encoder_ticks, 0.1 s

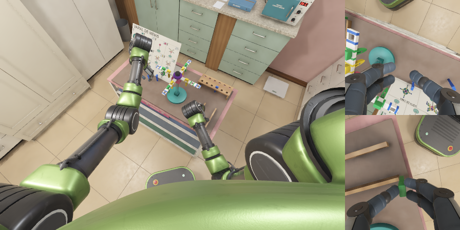R joints -9 -10 109 -36 -81 -115, 431 -234 103, 0 0 -100, -55 83 0, 8, tips 0 -13 145, 12 11 147, -12 12 146. L joints -21 43 63 -28 -99 -103, 684 10 270, -7 -21 -98, 48 85 -21, 23, tips 0 20 146, 12 -20 147, -12 -19 146. Torso joints 750. Base. Camera 95 -15 934, 43 -10 -90, -22 -98 0
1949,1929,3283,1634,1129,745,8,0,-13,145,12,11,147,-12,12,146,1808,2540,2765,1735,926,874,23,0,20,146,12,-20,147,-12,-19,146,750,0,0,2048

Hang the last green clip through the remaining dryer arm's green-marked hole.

1970,1947,3276,1649,1116,723,0,0,-5,142,12,5,144,-12,8,145,1808,2540,2765,1734,926,874,23,0,21,146,12,-19,147,-12,-19,146,750,0,0,2048
